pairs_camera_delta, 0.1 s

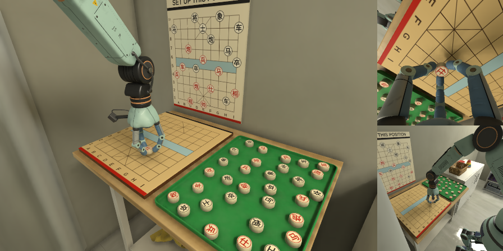R -133 74 690, 4 91 42, 45 -39 80, 25, tips 0 -17 147, 19 11 147, -19 11 147. Base. Camera 413, -4 -90 -43

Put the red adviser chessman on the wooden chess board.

position x=-17 y=-3 z=+22 rotation rx=+0.4 ry=+2.6 rz=+1.4 grip=-15 thumb thumb_x=+0 thumb_y=+5 thumb_z=-2 index index_x=-6 index_y=-4 index_z=-2 middle middle_x=+6 middle_y=-4 middle_z=-2 | base forward=+0 left=+0 turn_left=+0.0
